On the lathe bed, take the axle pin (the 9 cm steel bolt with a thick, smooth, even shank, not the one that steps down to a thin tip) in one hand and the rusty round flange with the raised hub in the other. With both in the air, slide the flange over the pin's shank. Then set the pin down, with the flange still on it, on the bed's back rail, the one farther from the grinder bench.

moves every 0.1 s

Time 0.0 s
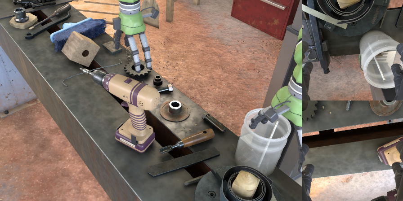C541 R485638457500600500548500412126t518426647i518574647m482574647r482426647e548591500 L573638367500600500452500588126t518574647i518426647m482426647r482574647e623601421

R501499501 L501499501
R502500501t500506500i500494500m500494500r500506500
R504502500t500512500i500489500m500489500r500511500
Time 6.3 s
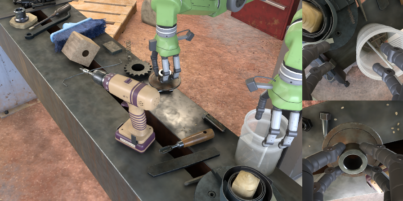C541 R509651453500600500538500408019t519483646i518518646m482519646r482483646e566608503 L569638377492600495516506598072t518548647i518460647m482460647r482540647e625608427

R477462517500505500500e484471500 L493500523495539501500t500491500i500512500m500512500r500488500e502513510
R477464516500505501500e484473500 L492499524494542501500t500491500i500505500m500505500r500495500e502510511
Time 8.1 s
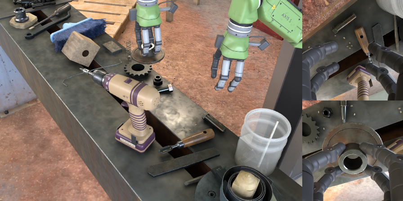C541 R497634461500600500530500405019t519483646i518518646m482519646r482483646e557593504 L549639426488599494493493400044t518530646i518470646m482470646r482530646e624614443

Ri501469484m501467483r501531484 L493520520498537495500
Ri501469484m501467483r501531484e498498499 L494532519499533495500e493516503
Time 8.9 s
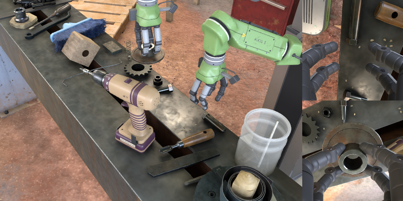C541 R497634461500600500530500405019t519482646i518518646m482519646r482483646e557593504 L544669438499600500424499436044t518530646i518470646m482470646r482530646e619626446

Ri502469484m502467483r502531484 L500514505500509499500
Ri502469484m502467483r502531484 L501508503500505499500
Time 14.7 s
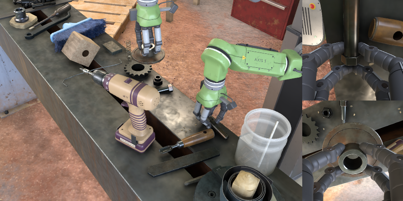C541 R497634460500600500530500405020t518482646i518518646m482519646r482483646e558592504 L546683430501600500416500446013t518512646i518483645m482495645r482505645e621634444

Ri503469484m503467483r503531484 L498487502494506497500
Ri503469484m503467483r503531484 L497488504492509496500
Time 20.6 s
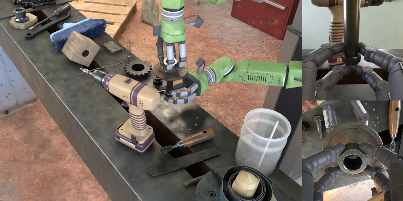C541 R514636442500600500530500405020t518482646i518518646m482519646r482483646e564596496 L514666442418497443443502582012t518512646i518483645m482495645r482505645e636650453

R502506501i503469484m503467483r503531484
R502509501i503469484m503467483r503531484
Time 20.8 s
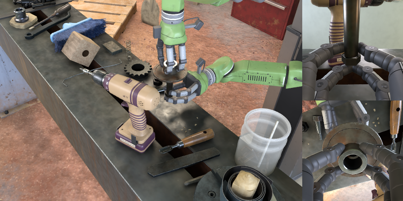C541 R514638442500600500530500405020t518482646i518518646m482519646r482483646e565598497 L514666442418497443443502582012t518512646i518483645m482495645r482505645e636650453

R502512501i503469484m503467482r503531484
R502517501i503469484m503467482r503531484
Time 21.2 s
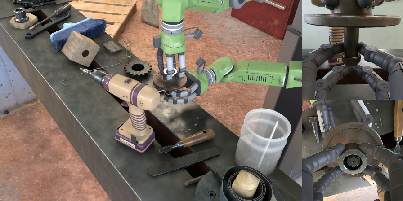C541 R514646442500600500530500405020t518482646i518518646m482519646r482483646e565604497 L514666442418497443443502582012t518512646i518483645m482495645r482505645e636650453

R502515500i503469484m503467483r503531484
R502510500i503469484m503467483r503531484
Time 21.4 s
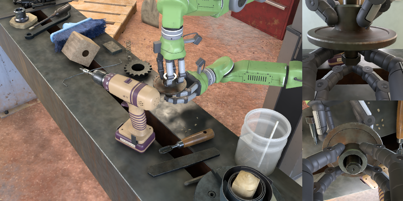C541 R514650442500600500530500405020t518482646i518518646m482519646r482483646e565606497 L514666442418497443443502582012t518512646i518483645m482495645r482505645e636650453

R502505501i503469484m503467483r503531484
R502500501i503469484m503467483r503531484
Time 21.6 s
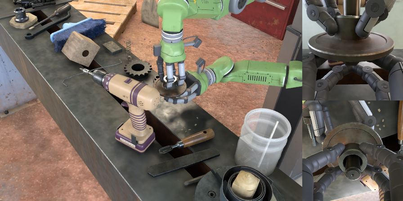C541 R514652442500600500530500405020t518482646i518518646m482519646r482483646e565608497 L514666442418497443443502582012t518512646i518483645m482495645r482505645e636650453

Ri503469484m503467483r503531484
Ri503469485m503467483r503531484
R501498501i503470485m503467483r503531484
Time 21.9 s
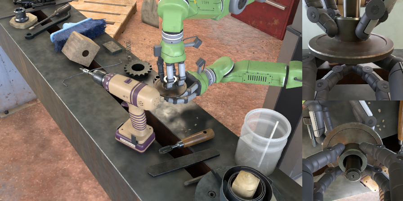C541 R514652442500600500530500405020t518482646i518517646m482519646r482483646e566608497 L514666442418497443443502582012t518512646i518483645m482495645r482505645e636650453

R501500501t499517493i503476489m503474488r503524489
Rt500506498i501492497m501491497r501509497 Lt500479489i499532483
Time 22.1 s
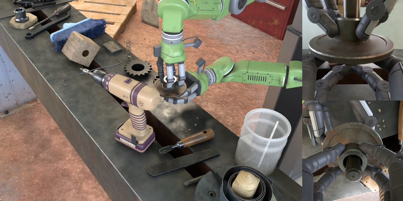C541 R514653442500600500530500405020t518482646i518518646m482519646r482483646e566608497 L514666442418497443443502582012t518512646i518483645m482495645r482505645e636650453

Rt500499500i500501500m500501500r500499500
Rt500499500i500501500m500501500r500499500 Li499532483
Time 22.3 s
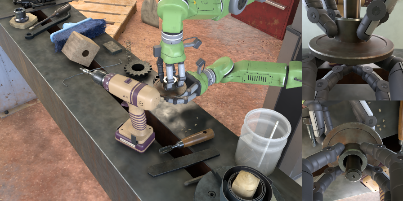C541 R514653442500600500530500405022t519481646i518519646m482520646r482481646e566608497 L514666442418497443443502582012t518512646i518483645m482495645r482505645e636650453

Rt500498500i500501500m500501500r500499500 Li499532483
Rt500498500i500501500m500501500r500499500 Li499532483
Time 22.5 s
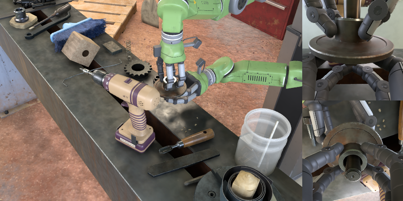C541 R514653442500600500530500405025t519479647i518520646m482522647r482480647e565608497 L514666442418497443443502582012t518512646i518483645m482495645r482505645e636650453

Rt500495500i500506500m500505500r500495500 Lt501479489i499532483
Rt500492500i500510500m500509500r500490500 Li499532483
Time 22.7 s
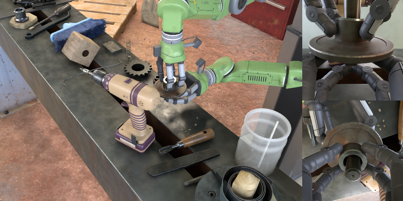C541 R514653442500600500530500405028t519477647i518522646m482523647r482478647e565608497 L514666442418497443443502582012t518512646i518483645m482495645r482505645e636650453

Rt500494500i500508500m500507500r500490500 Li499531483
Ri500504500m500503500r500495500 Li499532483
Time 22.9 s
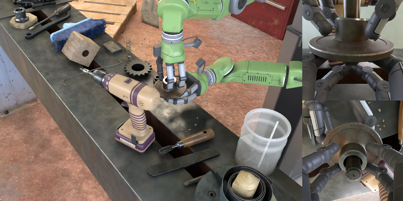C541 R514653442500600500530500405040t519472647i518528646m482529647r482472647e566608497 L514666442418497443443502582012t518512646i518483645m482495645r482505645e636650453

R502498501r500499500 Li499531484
R502496501500500502500 Li499531484
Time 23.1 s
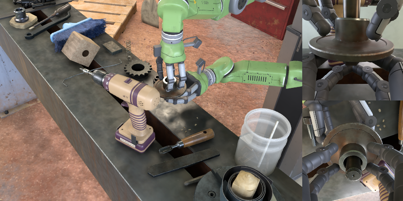C541 R514652442500600500530500405042t519471647i518529646m482529647r482470647e566608497 L514666442418497443443502582012t518512646i518483645m482495645r482505645e636650453

R502493501499500504500 Li499531484
R501490500498500507500 Li499531484
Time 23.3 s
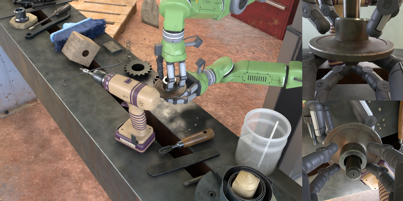C541 R514651442497600499530500405042t519471647i518529646m482529647r482470647e567608498 L514666442418497443443502582012t518512646i518483645m482495645r482505645e636650453

R501489500497500510500 Li499531484
R500489500496501513500 Li499531484
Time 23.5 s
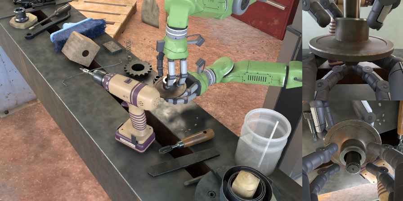C541 R514649442490599497530500405042t519471647i518529646m482529647r482470647e569610499 L514666442418497443443502582012t518512646i518483645m482495645r482505645e636650453

R499491500496500515500 Li498531484
R498493500495500516500 Li498531484
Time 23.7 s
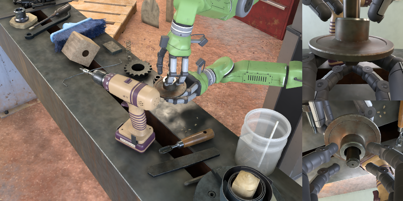C541 R513647442479598494529500404042t519471647i518529646m482529647r482470647e572613501 L514666442418497443443502582012t518512646i518483645m482495645r482505645e636650453

R498493499495500516500t500503500i500498500m500497500r500503500 Li498531484
R499494499496500514500t500503499i500496499m500496499r500504499 Li498531484
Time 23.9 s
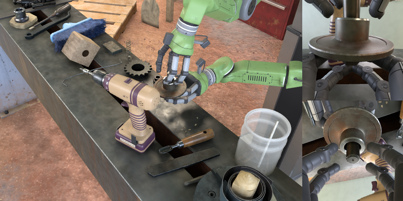C541 R512646442467594490529500404041t519472647i518529646m482529647r482471647e576617504 L514666442418497443443502582012t518512646i518483645m482495645r482505645e636650453

R500495499497500512500t500510497i500485496m500485496r500515496 Li498531484
R500497500498500508500t500501500i500499500m500499500r500501500 Li498531484
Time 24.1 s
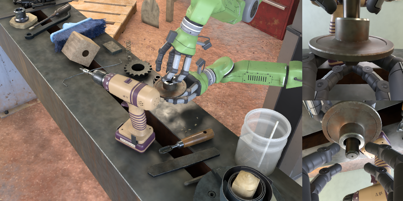C541 R511644441459590488529501404032t519476645i518524645m482524645r482476645e579620505 L514666442418497443443502582012t518512646i518483645m482495645r482505645e636650453

R500498500498500505500t500506499i500492498m500491498r500509498 Li498531484
Rt500497502i500505502m500505502r500495502 Li498531484
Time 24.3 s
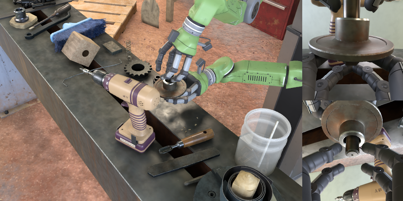C541 R511644441455588487529500404028t519478645i518521645m482521645r482479645e580621506 L514666442418497443443502582012t518512646i518483645m482495645r482505645e636650453

Li498531484
Li498531484
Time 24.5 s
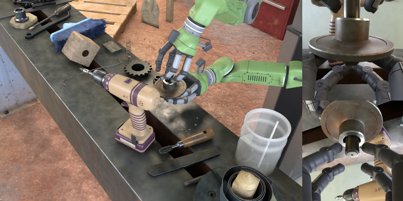C541 R511644441455588486529500404030t519477646i518523646m482522646r482477646e580622506 L514666442418497443443502582012t518512646i518483645m482495645r482505645e636650453

Li498531484
Rt500503500i500498500m500497500r500503500 Li498531484
Rt500506500i500496500m500495500r500505500 Li498531484
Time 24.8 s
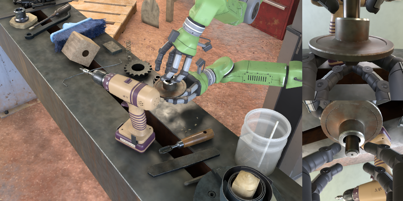C541 R511644441455588486529500404032t519476647i518524646m482524647r482476647e580622506 L514666442418497443443502582012t518512646i518483645m482495645r482505645e636650453

Ri500496500r500505500 Li498531484
Rt500506500i500496500m500495500r500505500 Li498531484
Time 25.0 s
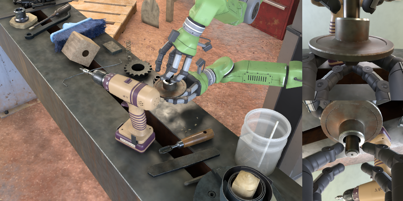C541 R511644441455588486529500404025t519481647i518522646m482521647r482479647e580622506 L514666442418497443443502582012t518512646i518483645m482495645r482505645e636650453

Rt500506500i500496500m500495500r500505500 Li498531484
Rt500506500i500496500m500495500r500505500 Li498531484
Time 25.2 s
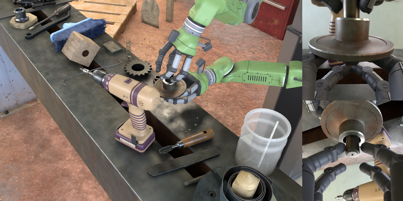C541 R511644441455588486529500404020t519484647i518519646m482518647r482482647e580622506 L514666442418497443443502582012t518512646i518483645m482495645r482505645e636650453

Rt500501500i500496500m500495500r500505500 Li498531484
Ri500501500m500495500r500505500 Li498531484
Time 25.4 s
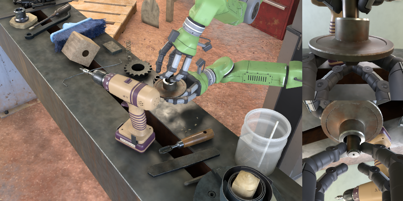C541 R511644441455588486529500404017t519485647i518518647m482515647r482485647e580622506 L514666442418497443443502582012t518512646i518483645m482495645r482505645e636650453

R502499501i500501500m500495500r500505500 Li498531484
Rm500495500r500505500 Li498531484
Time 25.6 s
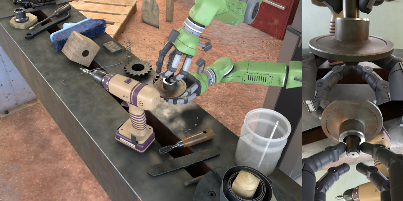C541 R511644441455588486529500404019t519484647i518519647m482512647r482488647e580622506 L514666442418497443443502582012t518512646i518483645m482495645r482505645e636650453

Rm500495500r500505500 Li498531484
Rm500495500r500505500 Li498531484
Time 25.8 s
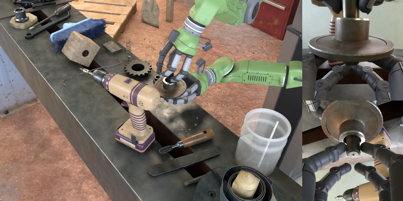C541 R511644441455588486529500404019t519484647i518519647m482509647r482490647e580622506 L514666442418497443443502582012t518512646i518483645m482495645r482505645e636650453

Rm500495500r500505500 Li498531484
Rt500507498i500492498m500494497r500507497 Li498531484
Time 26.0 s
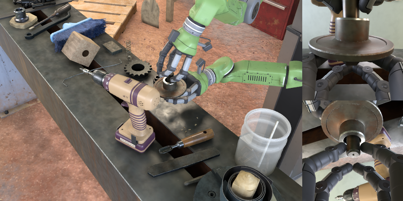C541 R511644441455588486529500404019t519484647i518519647m482507647r482493647e580622506 L514666442418497443443502582012t518512646i518483645m482495645r482505645e636650453

Rt500516494i500480492m500482490r500518490 Li498531484
Rt500523488i500469484m500472481r500528481 Li498531483
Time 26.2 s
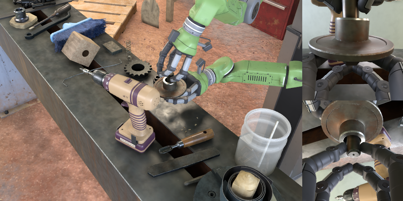C541 R511644441455588486529500404015t519486647i518517646m482506646r482494646e580622506 L514666442418497443443502582012t519512646i518483645m482495645r482505645e636650453

Rt500523487i500468483m500470480r500529480 Li498531483
Rt500524488i500467483r500530481 Li498531484
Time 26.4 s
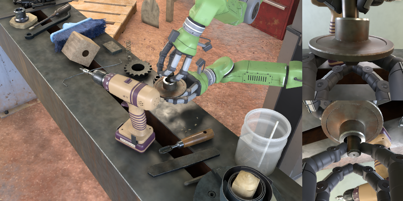C541 R511644441455588486529500404013t519488646i518517646m482505645r482495645e580622506 L514666442418497443443501582012t519512646i518483645m482495645r482505645e636650453

Rt500523488m500470481 Li498531484
Li498532484
Li498532483
Lt500484493i499525489m500523487r500477487
Lt500494498i500509497m500509496r500492496
